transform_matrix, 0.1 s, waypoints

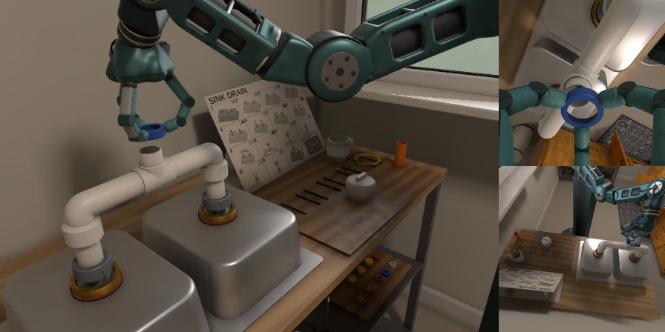R 156 595 333, 0 -1 -100, -76 -65 0, 39, tips 0 -27 137, 24 14 136, -24 14 136. Base. Camera -461 506 553, 90 -10 -43, -13 -99 -4
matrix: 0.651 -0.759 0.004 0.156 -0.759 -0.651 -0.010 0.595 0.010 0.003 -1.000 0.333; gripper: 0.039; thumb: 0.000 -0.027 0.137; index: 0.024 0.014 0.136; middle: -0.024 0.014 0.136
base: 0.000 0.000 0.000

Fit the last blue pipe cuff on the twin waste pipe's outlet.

matrix: 0.657 -0.754 0.004 0.154 -0.754 -0.657 0.001 0.603 0.002 -0.004 -1.000 0.326; gripper: 0.024; thumb: 0.000 -0.015 0.130; index: 0.011 0.009 0.130; middle: -0.010 0.006 0.128
base: 0.000 0.000 -0.001
